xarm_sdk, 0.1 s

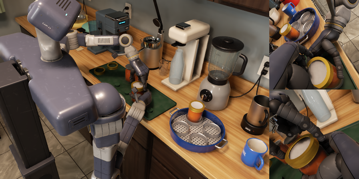R 480 93 68, 22 92 -31, 97 -23 0, 63, tips 16 8 124, 21 85 125, 4 86 126, -12 87 122, -28 83 109. L 480 91 124, 0 1 -100, -9 100 1, 58, tips 15 3 124, 15 -96 126, 6 -43 74, -10 -41 66, -21 -39 59. Base. Camera -192 -668 841, 52 61 -60, 77 -64 2
right.set_servo_cartesian([480.4, 93.4, 67.9, 179.3, -71.7, 77.2])
right.set_gripper_position(559)
right.move_thumb(15.7, 7.7, 124.4)
right.move_index(20.8, 85.2, 125.4)
right.move_middle(4.0, 86.3, 125.6)
right.move_ring(-12.0, 87.4, 121.9)
right.move_little(-28.1, 83.1, 109.4)
left.set_servo_cartesian([479.6, 90.8, 123.5, 179.3, -0.1, -175.1])
left.set_gripper_position(515)
left.move_thumb(14.8, 3.2, 124.4)
left.move_index(15.1, -96.5, 125.5)
left.move_middle(6.0, -43.5, 74.0)
left.move_ring(-9.8, -40.7, 65.7)
left.move_little(-21.2, -39.4, 59.2)
base.move(0.0, 0.0, 0.0)

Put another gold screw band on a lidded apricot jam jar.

right.set_servo_cartesian([480.4, 93.5, 67.7, 180.0, -71.8, 76.6])
right.set_gripper_position(426)
right.move_thumb(16.9, 40.6, 119.4)
right.move_index(19.9, 68.2, 123.4)
right.move_middle(4.0, 74.8, 123.4)
right.move_ring(-11.6, 82.5, 121.8)
right.move_little(-28.1, 82.9, 109.4)
left.set_servo_cartesian([479.8, 90.4, 124.6, 179.8, 0.1, -153.9])
left.set_gripper_position(517)
left.move_thumb(14.8, 2.9, 124.5)
left.move_index(14.7, -96.6, 125.5)
left.move_middle(6.0, -43.7, 73.4)
left.move_ring(-9.8, -40.2, 66.0)
left.move_little(-21.0, -39.5, 59.3)
base.move(0.0, 0.1, 0.0)
